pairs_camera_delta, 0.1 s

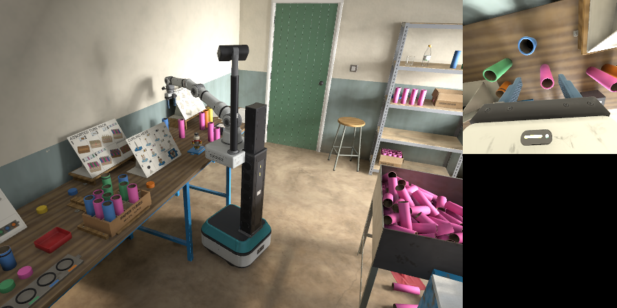R -533 -431 2633, -1 90 43, 50 -37 79, 76. Base. Camera 1057, 1 -90 -43

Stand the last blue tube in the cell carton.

position x=+0 y=+0 z=-1 rotation rx=+0.0 ry=+0.0 rz=+0.0 | base forward=+23 left=-2 turn_left=+1.5
